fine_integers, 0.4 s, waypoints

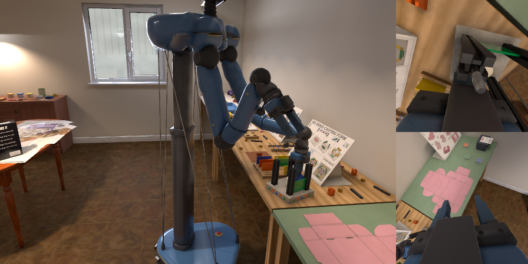R 463 -437 1257, 61 -35 -71, -50 -87 0, 60. L 528 -3 894, 0 0 -100, -71 -71 0, 3. Base. Camera 413 -1328 1523, -30 90 -31, 95 32 1
46291,-43655,125719,26438,-7112,10910,6000,52819,-316,89365,-29000,12045,30,305,0,0,0

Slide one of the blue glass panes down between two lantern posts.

46330,-43621,125725,26437,-7109,10907,6000,52780,-278,89239,-28985,12032,69,2605,3,3,2
